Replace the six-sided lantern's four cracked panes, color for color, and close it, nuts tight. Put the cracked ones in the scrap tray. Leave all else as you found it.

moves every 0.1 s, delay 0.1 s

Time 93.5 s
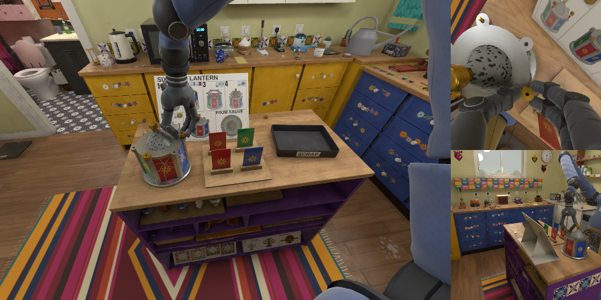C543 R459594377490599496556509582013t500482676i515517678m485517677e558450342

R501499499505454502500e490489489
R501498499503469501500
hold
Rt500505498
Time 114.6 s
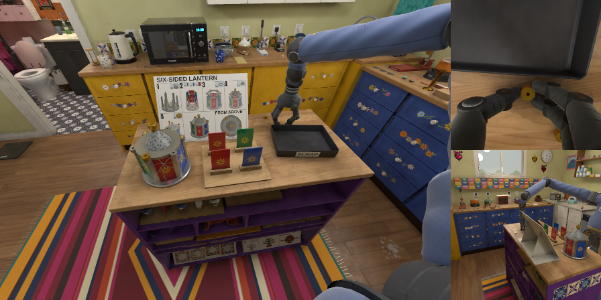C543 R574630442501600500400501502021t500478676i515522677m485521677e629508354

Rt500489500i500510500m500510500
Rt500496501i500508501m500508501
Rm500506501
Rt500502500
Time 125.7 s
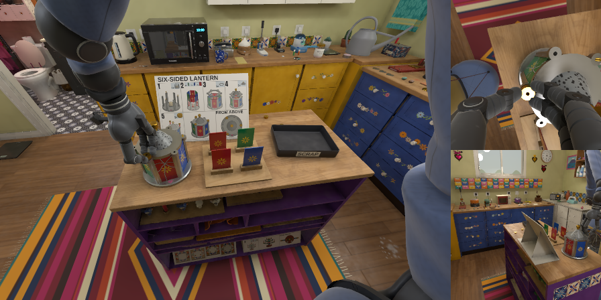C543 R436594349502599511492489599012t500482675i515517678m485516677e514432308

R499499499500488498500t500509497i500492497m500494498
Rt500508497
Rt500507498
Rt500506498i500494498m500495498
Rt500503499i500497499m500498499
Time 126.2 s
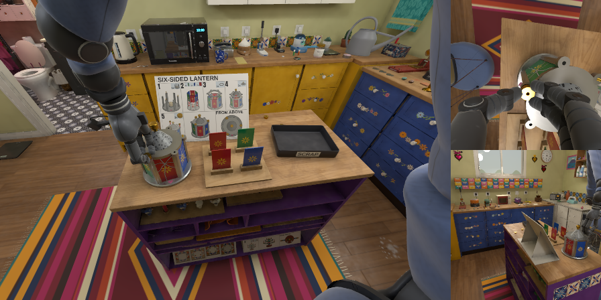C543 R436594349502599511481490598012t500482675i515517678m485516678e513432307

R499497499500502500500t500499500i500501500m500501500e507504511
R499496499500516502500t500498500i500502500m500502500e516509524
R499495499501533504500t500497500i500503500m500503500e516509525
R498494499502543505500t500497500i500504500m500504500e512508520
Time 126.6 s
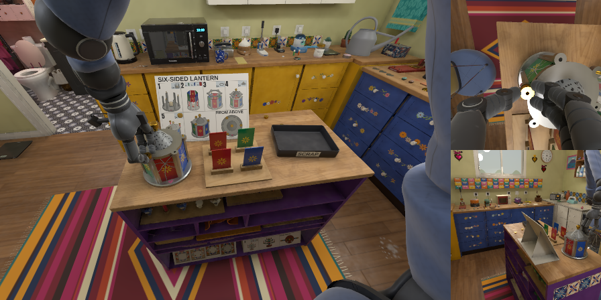C543 R436592349502599511507489599017t500479676i515519678m485519678e519434314

R498493498502546505500t500495500i500505500m500505500e510507517
R498492499501547505500i500504500m500504500e510507516
R498495499501548505500i500503500m500503500e508509517
R498498500501548505500e507511518
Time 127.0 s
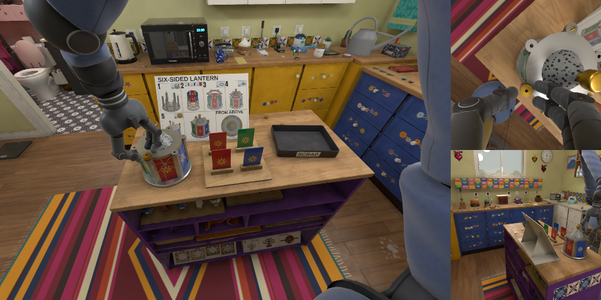C543 R436590349502599511572491569026t500475676i515524678m485523678e524437321

R498499501501548505500t500500501
R498499500502547505500t500500501e505511518
R499499500502548505500
R499499499501547505500e505512517
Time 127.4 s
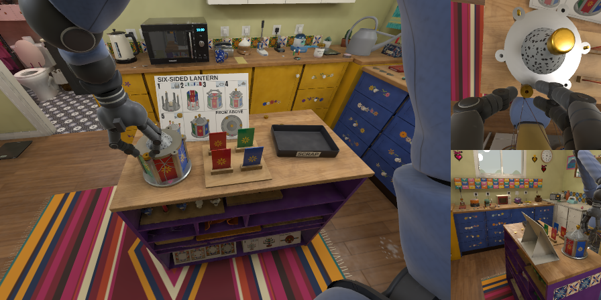C543 R435590349503599511600497502027t500474677i515524678m485524678e527442329

R500500499501548506500
R500500499502548505500e505512516
R500499500502548505500
R499499500501547505500e503512515
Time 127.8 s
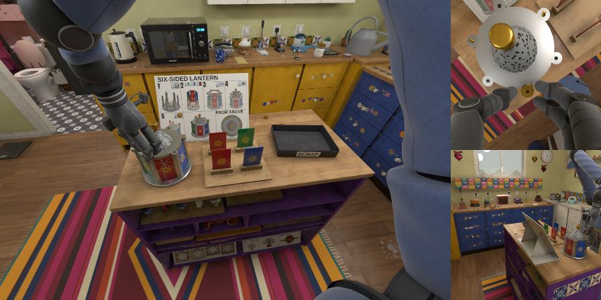C543 R436590350503599512575506434027t500474677i515524678m485524678e530447336

R500499499501547505500
R500499499501548505500e504513515
R500499499501548505500
R501500499501547505500e504513514
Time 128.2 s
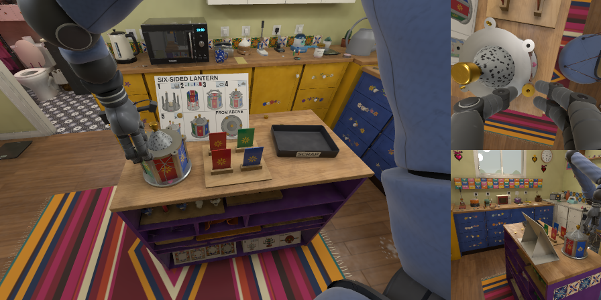C543 R436590350503599511510511401027t500474677i515524678m485524678e532452342

R500500499502547505500
R500499498502547505500e503513513
R500499498501548505500
R500499498501548505500e504514513
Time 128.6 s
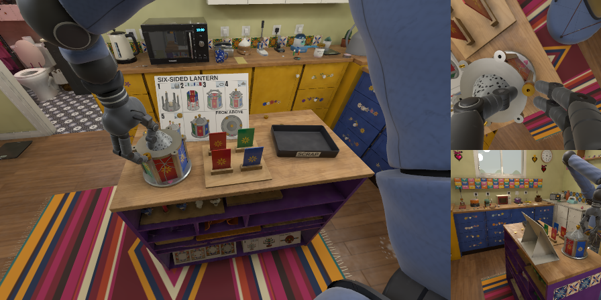C543 R437590350503599511440511421027t500474677i515524678m485524678e534458348

R500500499501546505500
R500500498501543505500e503511510
R500500498501541505500e500502502
R499501497501542505500
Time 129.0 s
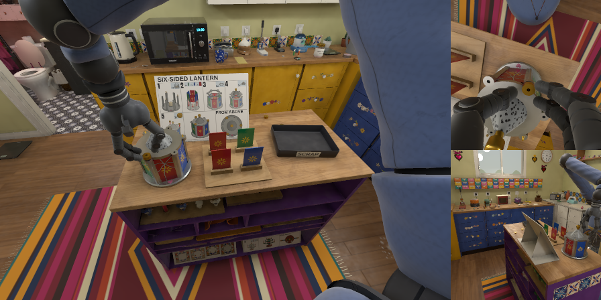C543 R437590349503599511403505477027t500474677i515524678m485524678e535461351

R499504496501545505500e500513510
R499507498501546505500e499515511
R499507498501545505500e499516512
R498506498501541505500e500516512
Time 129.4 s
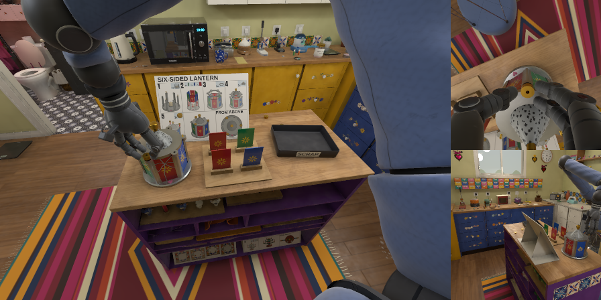C543 R437593349503599510411498545027t500474677i515524678m485524678e536467355

R499503498501524502500
hold
hold
hold
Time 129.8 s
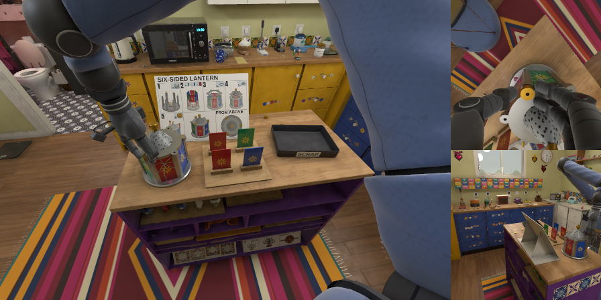C543 R437594348503599511423496563027t500474677i515524678m485524678e535469357

Rt500505500i500495500m500495500
R499499499
Rt500505500m500495500
R499499499500497500500t500501500i500499500m500499500
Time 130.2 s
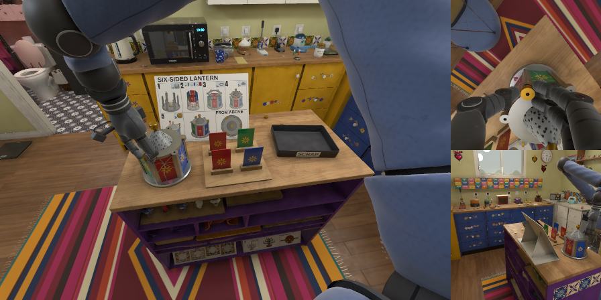C543 R437594348503599511422496563018t500479677i515520678m485520678e535469356

R499499499500480498500t500506498i500496499m500496499
R500499499499463496500t500512495i500491497m500491497e500492494
R500499500499456495500t500516493i500488496m500488496
R499498500499454495500t500513495i500491497m500490497
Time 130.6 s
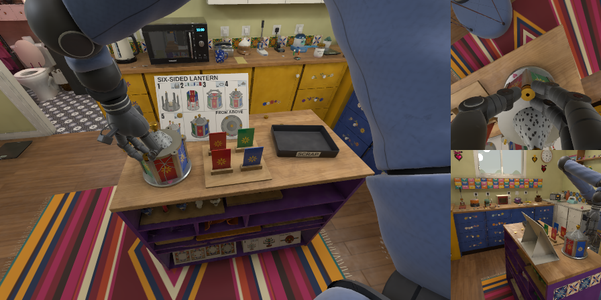C543 R437594349503599511402500520012t500482676i515517677m485517677e535466354

R499498500499454495500m500492497e497489491
R499498500499454494500t500511496i500493498
R499498500500454494500i500494498m500494498e496488489
R498498500499454495500t500510496
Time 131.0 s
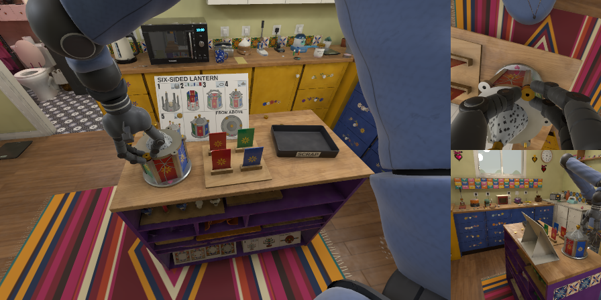C543 R437594349503599511413508451012t500482676i515516677m485516677e533460350

R498498500499453495500t500510496i500495498m500495498e496489489
R498498500499453494500t500509497i500496499m500496499
R498498499499453494500e494488488
R498498499499452495500
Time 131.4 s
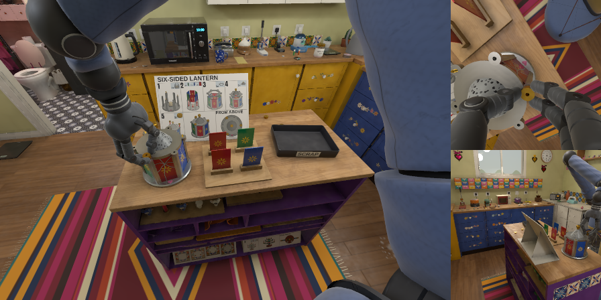C543 R436594350503599511469511406012t500482677i515517677m485516677e531455344

R498498499500452495500t500508497m500497500e494488487
R498498499500453494500t500507497i500496499
R498498498499452494500t500506497m500497499e493489486
R498499498499452495500t500505498i500497499m500498499
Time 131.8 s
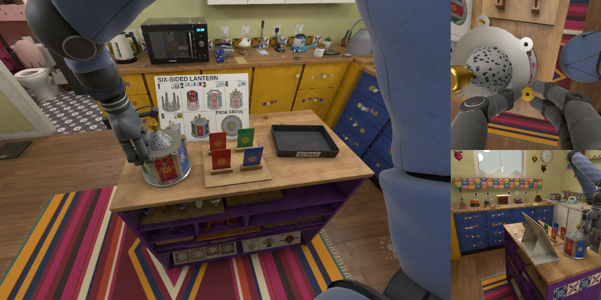C543 R436594350503599511542509410013t500482676i515517678m485517677e529449338

R498499498499452495500m500499500e494489486
R499499498499453494500
R499499497500453494500t500506498m500498500
R499499497499452495500e494490485
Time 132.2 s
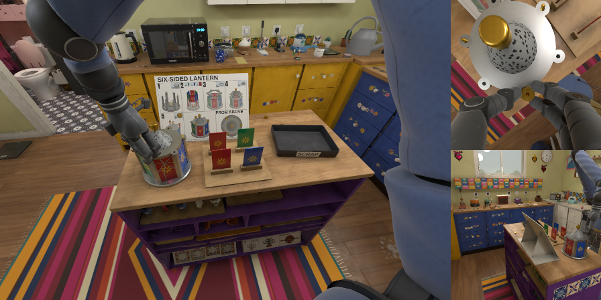C543 R436594349503599512592502462013t500482676i515517678m485517678e525444331

R499499498499452495500t500505498
R500499498499452495500
R500499498499452495500e492490485
R500499498499453495500
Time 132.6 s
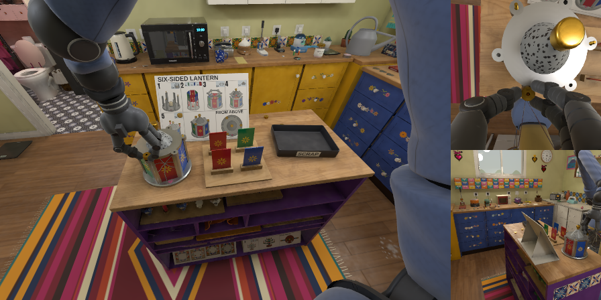C543 R435594349502599511594494535013t500482676i515518678m485517678e522439324

R500499498499453494500
R501499498499453494500m500497499e491492483
R501499499499452495500
R501498499499452495500e491492483
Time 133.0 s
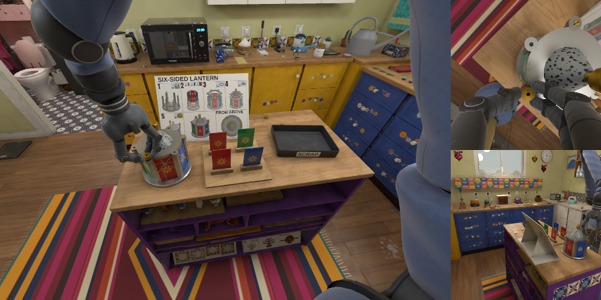C543 R436594349502599511545489588013t500482676i515518678m485518678e519435316

R501499499499452495500i500496498
R501499499499454495500
R500499500500469496500m500496498
Rt500506498i500495498
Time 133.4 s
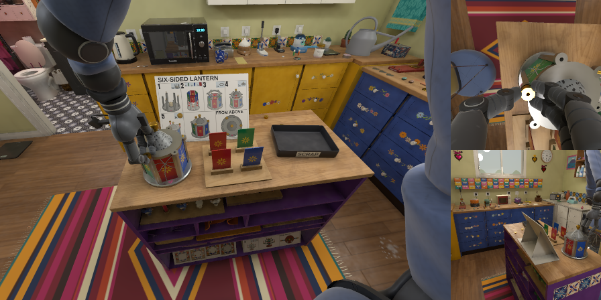C543 R436594349502599511483490598013t500482676i515517677m485517678e515433310

R499499499500498500500m500495498
Rt500507497i500495498e499500499
Rt500508497i500494498m500494498
hold
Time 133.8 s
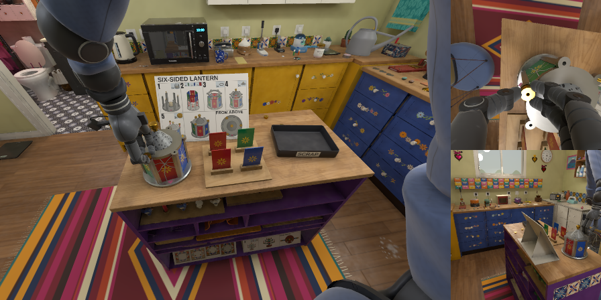C543 R436594348502599511481490598012t500482676i515517677m485517678e515432309

Rt500507497i500495498m500495498
R499498499t500503499i500498499m500498499e502502505
R499497499500502500500t500499500i500501500m500501500e506504511
R499495499501515502500t500498500i500502500m500502500e513508522
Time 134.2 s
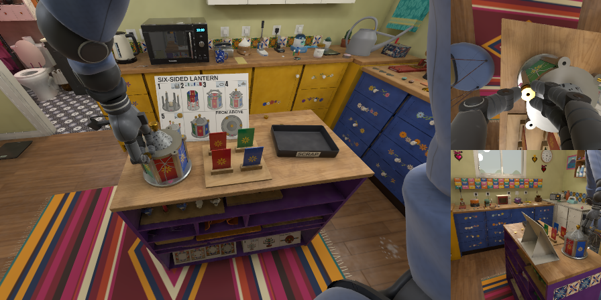C543 R436594349502599510482490598014t500481676i515518677m485518678e516433311

R499494499501533504500t500497500i500503500m500503500e515509523
R499494499501543504500t500496500i500504500m500504500e511509519
R498493499501546505500t500495500i500504500m500504500e509508516
R497492499502547505500i500504500m500504500
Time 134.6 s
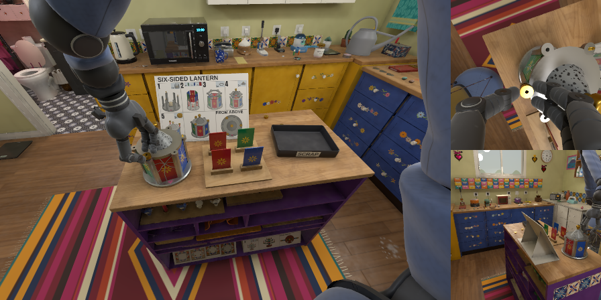C543 R436591348502599511541490590023t500477676i515522677m485522678e522436319

R498495499502548505500
R498498500501547505500
R499500500501547505500i500501501e506512517
R499499500501547505500
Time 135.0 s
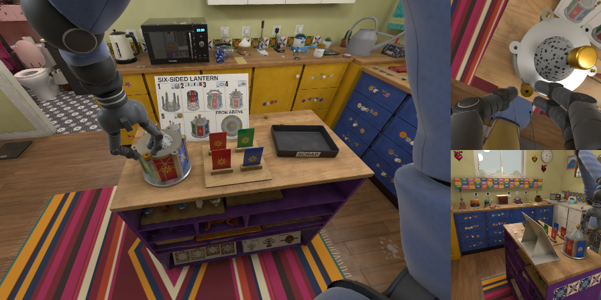C543 R436590349502599511592494538027t500475676i515524678m485524678e526440327

R499499499501547505500e504511516
R499499500502548505500
R499500499502548505500t500499501
R500500500501547505500e505513516
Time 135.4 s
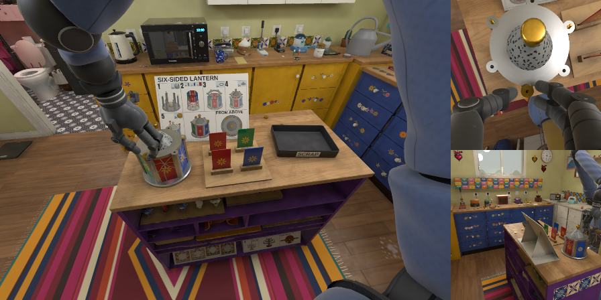C543 R436590349503599512594502465028t500474676i515525678m485524678e529446334

R500499500501547505500
R500499499502548505500
R500499499502548505500e504513515
R500499500501547505500e504511513
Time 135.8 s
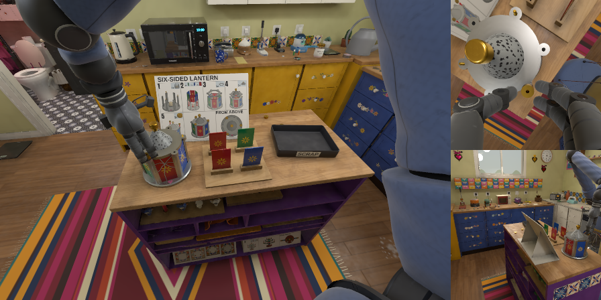C543 R436590350503599512545509411028t500474677i515525678m485524678e531451340

R500499499501547505500
R500499499501548505500e504513514
R500500499501548506500
R500499498502548505500e504513513
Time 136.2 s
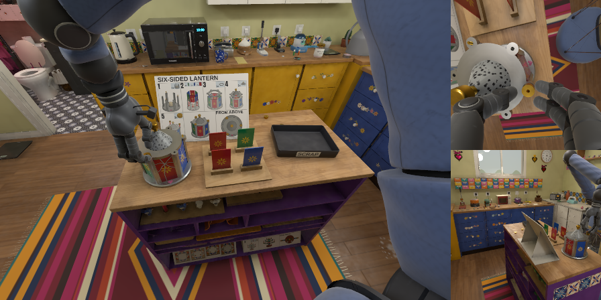C543 R436590350503599511473511405028t500474677i515525678m485524678e534456346

R500499498501547505500
R499499498501547505500e503513511
R500500498501545505500e501509508
R500500497501543505500e500503503
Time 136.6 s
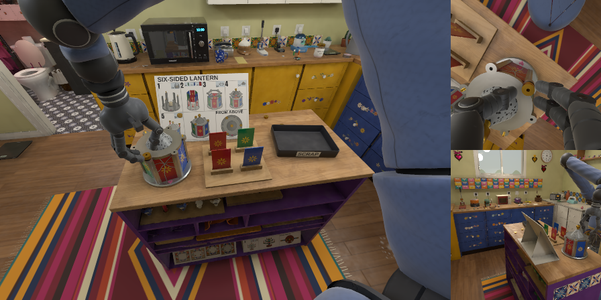C543 R437590349503599511416508447028t500474677i515525678m485524678e535461350

R500499497501542505500
R499502498501543504500e501512509
R499505498501544505500
R499507498501545505500e500516513
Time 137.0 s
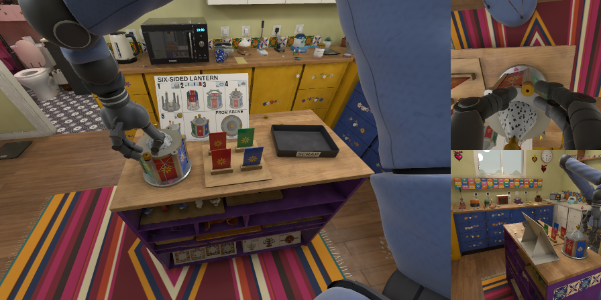C543 R437591349503599511401501511028t500474677i515525678m485524678e536465354

R499506498501546505500e499515512
R499505497501541504500e499515511
R499503498501524503500
hold
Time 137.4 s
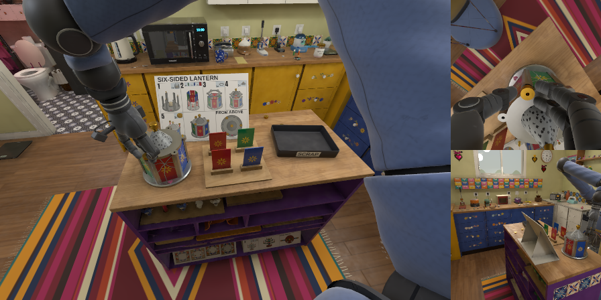C543 R437594348502599510422495563028t500474677i515525678m485524678e536470358

hold
Rt500502500i500499500
Rt500506500i500495500m500496500
Ri500495500
Rt500506500i500495500m500496501
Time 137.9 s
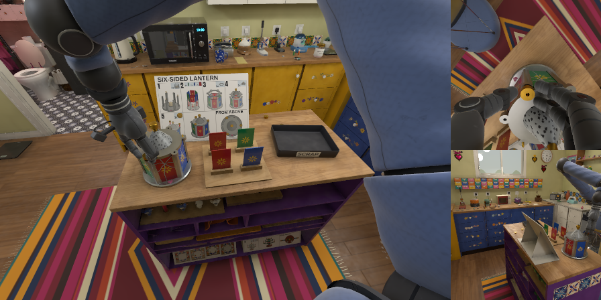C543 R437594349502599511423495563022t500477677i515522678m485523678e536470358

R499499499500497499500i500496500m500496500
R499499499500480497500t500503499i500498499m500499499
R499499500499463495500t500505497i500496498m500497498e498491494
R500499500499456495500t500507497i500496498m500497499
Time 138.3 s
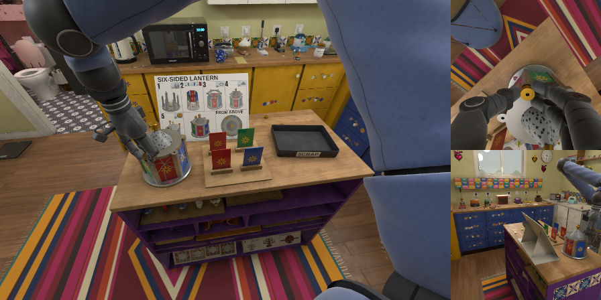C543 R437594349503599511411498545015t500481677i515518678m485519678e535468356

R500499500499454495500t500508497i500496499m500496499e499489491
R499498500499454495500t500512496i500493498m500493498
R499498500499454495500t500512495i500492497
R498498500499454494500m500493498e496489490
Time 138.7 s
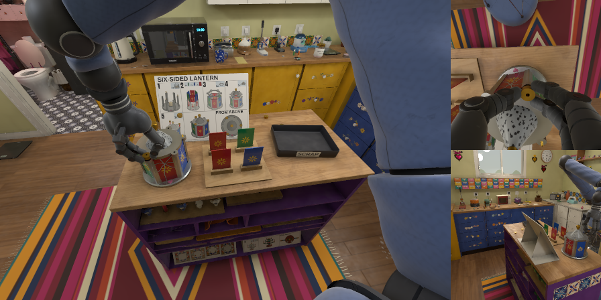C543 R437594349503599511403505476012t500482676i515517677m485517677e535463352

R498498500499454494500t500510496i500492498m500494498
R498498499499453494500i500493498m500495498e495487489
R498498500499452495500t500509497i500494499m500496499
R498498499499453495500m500497499e495488488
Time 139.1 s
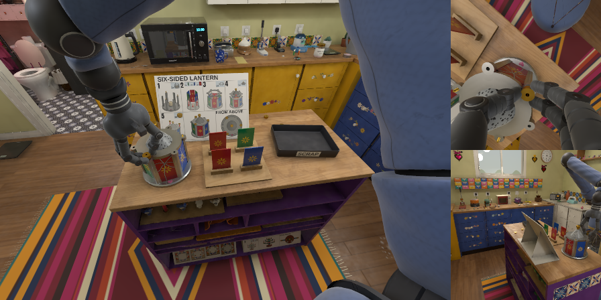C543 R437594350503599511444511418012t500482676i515517677m485517677e532458347

R498498499499452495500t500508497i500495499
R498498499499452494500t500507497i500496498m500498499e493489487
R498498499500452494500t500506498i500497499m500499500
R498499498500453495500t500505498e494488487
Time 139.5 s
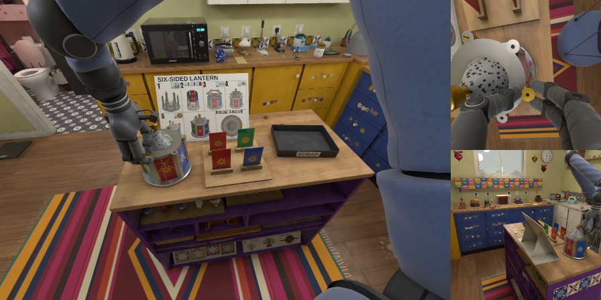C543 R436594350503599511516510402013t500482677i515517678m485517677e530452341

R498498498499453495500
R499499498499452494500e493489487
R499499498499452494500
R499499497499452495500m500499500e494489486
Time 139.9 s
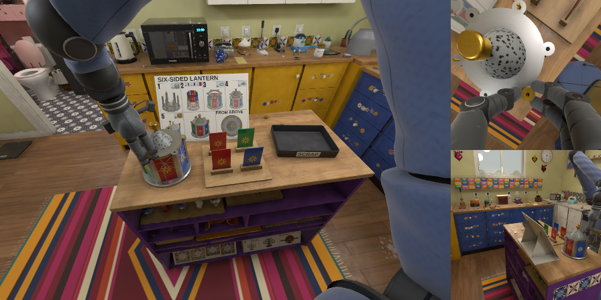C543 R436594350503599512578505438013t500482677i515518678m485517677e527447335

R499499497499453495500
R500499497499453495500e493490485
R500499498499452494500
R500499498499452494500
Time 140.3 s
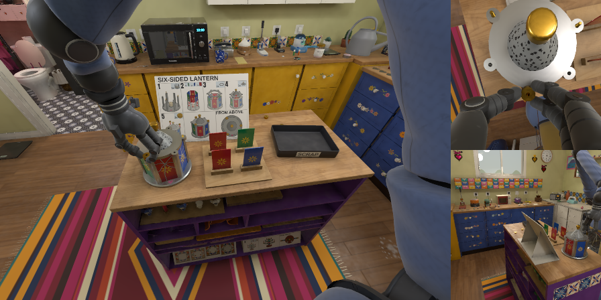C543 R435594349503599511600497507013t500482676i515517678m485518677e523442327

R500499498499453495500e494492485
R501499498499452495500
R501499499499453494500
R501499499499453494500e491492484
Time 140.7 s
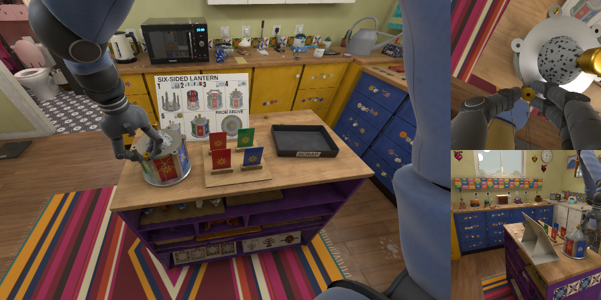C543 R436594349502599511568490573013t500482676i515518678m485518677e520437320

R501499499499452495500
R501499499499452495500m500497499e490492483
R501499500499454494500
R500499500499469496500
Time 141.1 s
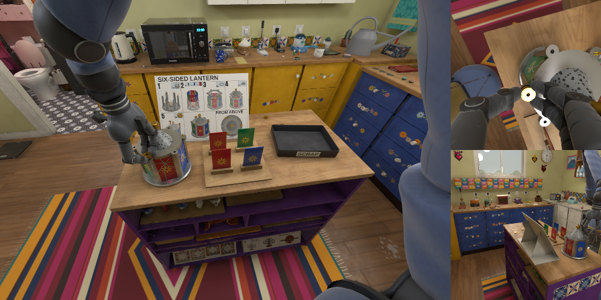C543 R436594348502599511500489599013t500482676i515517678m485518677e516433311

R500499500500488499500
R500499500500498500500
hold
Rt500504499
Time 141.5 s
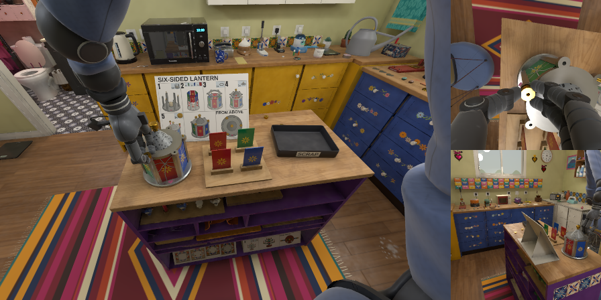C543 R436594349502599511481490598013t500482676i515517678m485518677e516433311

R499498499t500502500i500499500m500499500
R499497499501502500500t500499500i500501500m500501500e505504510
R499496499501516502500t500498500i500502500m500502500e514510523
R499495500501533504500t500497500i500503500m500503500
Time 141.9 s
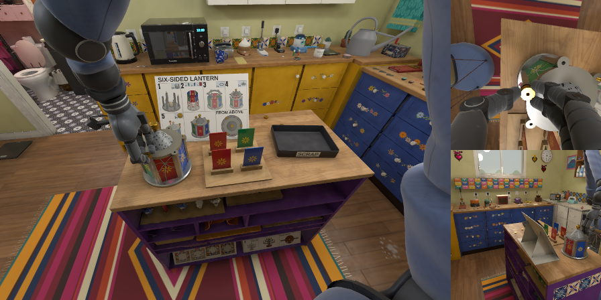C543 R436593349502599511491489599016t500480677i515518678m485519678e519435316

R499494499501542505500t500496500i500504500m500504500
R498493498501546505500t500495499i500505500m500504500
R498493499501547505500i500504500e508508515
R498495499501548505500t500498500m500502500e505508514
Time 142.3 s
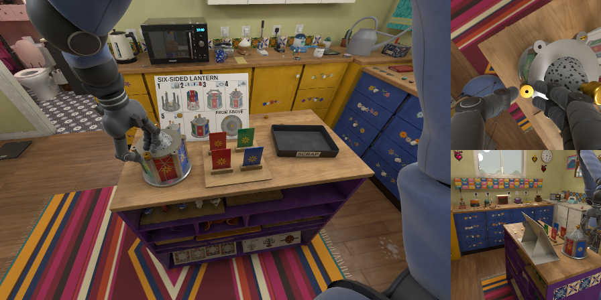C543 R436590349502599511557490581026t500475676i515523678m485523678e525438323

R498498499501548505500e505511517
R498499501502548505500
R498499500502548505500
R499499499501547505500e504512516
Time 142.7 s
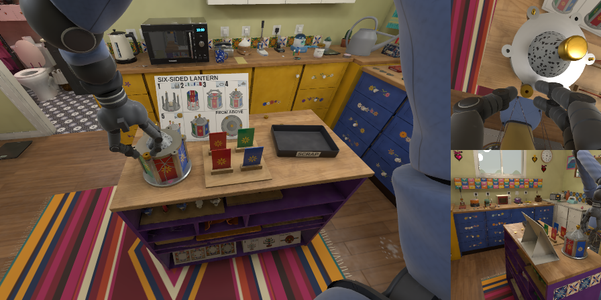C543 R435590349502599512598495520028t500474677i515524678m485524678e528443330

R499500499501547505500
R500499500502547505500e504512516
R500499500501548505500
R499499500501548505500e504513515
